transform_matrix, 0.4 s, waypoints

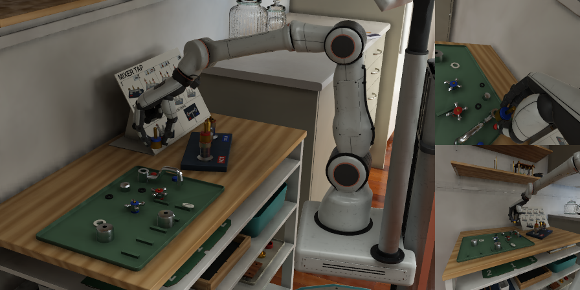R 633 1 147, 0 0 -100, 97 24 0, 25, tips 21 41 177, 34 89 178, 9 86 178, -15 61 79, -31 60 72. Base. Camera 106 1601 857, 19 -90 -40, -98 -21 1
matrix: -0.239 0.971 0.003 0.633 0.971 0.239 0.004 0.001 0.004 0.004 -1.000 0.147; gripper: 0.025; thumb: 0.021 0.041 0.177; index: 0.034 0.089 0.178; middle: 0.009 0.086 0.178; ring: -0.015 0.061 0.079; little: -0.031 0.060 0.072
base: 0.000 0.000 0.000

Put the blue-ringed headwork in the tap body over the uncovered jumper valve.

matrix: -0.625 0.781 -0.004 0.598 0.781 0.625 0.000 -0.127 0.003 -0.003 -1.000 0.162; gripper: 0.010; thumb: 0.022 0.055 0.174; index: 0.033 0.082 0.176; middle: 0.008 0.080 0.176; little: -0.031 0.059 0.072
